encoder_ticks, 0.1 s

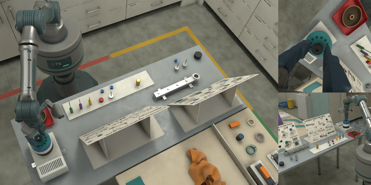R joints 11 46 64 0 69 -55, 707 -134 179, 1 0 -100, -69 72 -1, 43. Torso joints 199. Base. Camera 1268 51 1444, -46 22 -86, 28 96 9
2176,2568,2779,2050,2836,1421,43,199,0,0,2048

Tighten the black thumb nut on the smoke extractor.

2185,2564,2786,2048,2837,1089,43,199,0,0,2048
